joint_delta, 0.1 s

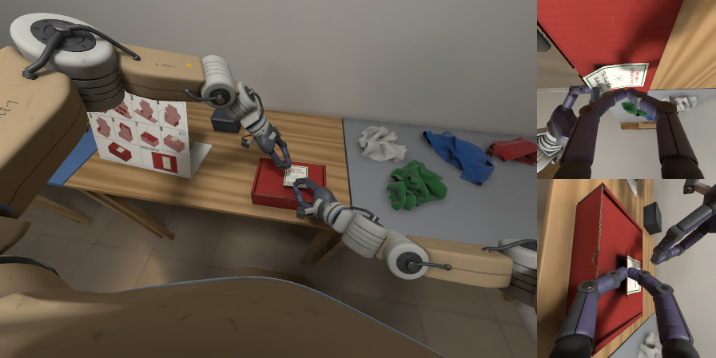R joints 46 34 -97 121 25 -50 67, 397 -22 905, 68 57 -46, 56 -1 83, 0, tips 0 -5 145, 0 7 146. L joints 99 14 -117 77 -33 25 -13, 465 15 934, 0 -57 -82, 100 1 -1, 0, tips 0 7 145, 0 -7 146. Torso joints 513. Base. Head 10 55. Camera 92 12 1372, 56 10 -82, 17 -99 0

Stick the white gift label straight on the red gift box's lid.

R535508523505369481636501t500511494i500483491 L462453498471517466510500t500497499i500503498 B500500500
